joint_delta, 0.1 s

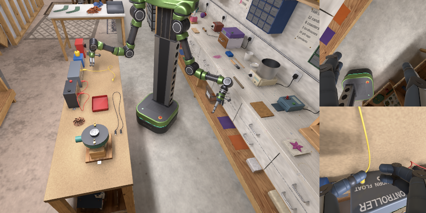R joints 35 12 107 -23 -102 -94, 488 -505 927, 39 9 -91, 49 82 29, 24, tips 0 -21 130, 12 20 130, -12 20 131. L joints 84 22 78 44 -96 92, 226 739 849, 8 6 -100, 99 -15 7, 126, tips 0 75 145, 12 -74 147, -12 -74 147. Torso joints 638. Base. Camera 1495 877 1972, -62 -35 -70, -53 84 5

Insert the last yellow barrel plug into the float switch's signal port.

R419431597425563414499t500499499i500500500m500500500 B500500500
